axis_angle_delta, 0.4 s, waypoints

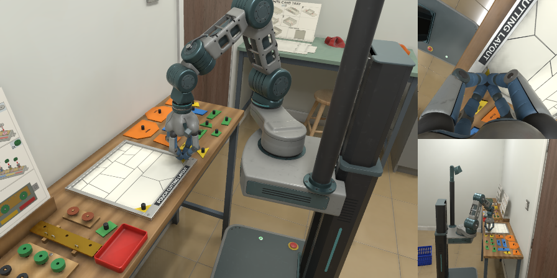R 367 113 39, 0 0 -100, 96 -27 0, 6, tips 0 -13 156, 12 0 157, 0 12 157, -13 0 157. Base. Camera 66 929 634, 22 -82 -53, -96 -27 3

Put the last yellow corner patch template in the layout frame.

position: -0.1 -0.2 -0.8; rotation: 0.13 -0.05 -0.99 0.7; gripper: 0.0; thumb: 0.0 1.3 -0.7; index: -2.1 0.0 -1.3; middle: 0.0 -2.0 -1.2; ring: 1.9 0.0 -1.1
base: 0.0 0.0 0.0
